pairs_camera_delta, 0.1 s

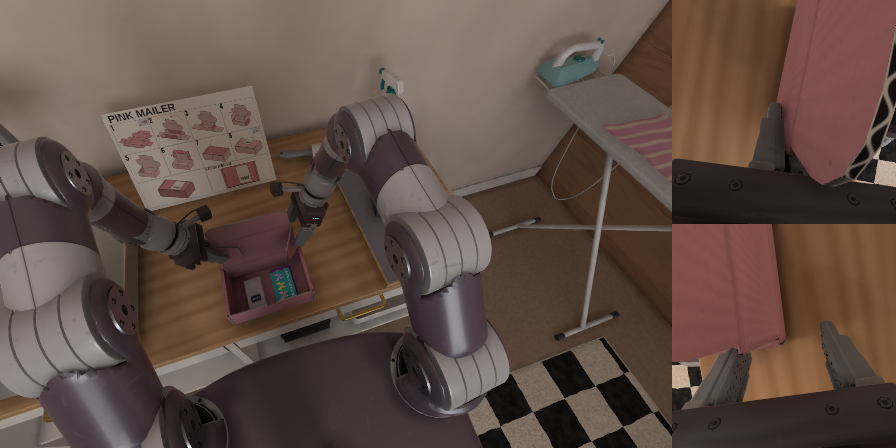R -106 16 840, -40 62 67, -35 -78 52, 68. L -281 78 799, 44 34 83, 35 79 -50, 8. Base. Camera 1677, 1 -54 -84

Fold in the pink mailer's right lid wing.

R: position x=-19 y=+3 z=-1 rotation rx=-0.8 ry=-2.2 rz=+1.6 grip=-1 | L: position x=+1 y=+0 z=+1 rotation rx=+0.1 ry=-0.1 rz=-0.4 grip=-8 | base forward=+0 left=+0 turn_left=+0.0
